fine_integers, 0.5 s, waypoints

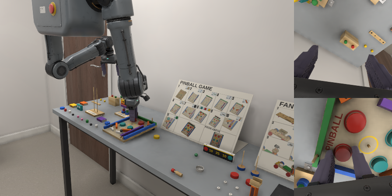R 356 -8 47, 8 0 -100, -86 -50 -7, 36. L 434 302 252, 22 7 -97, -43 90 -4, 94. Base. Camera -486 -938 536, 68 67 -28, 71 -71 3
35629,-805,4695,-26838,15506,-992,3576,43393,30201,25154,-6562,28395,238,9400,0,0,0

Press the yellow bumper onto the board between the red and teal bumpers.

34515,-10532,7711,-27021,15603,-456,4348,43381,30205,25140,-6561,28396,239,9400,-2,3,0
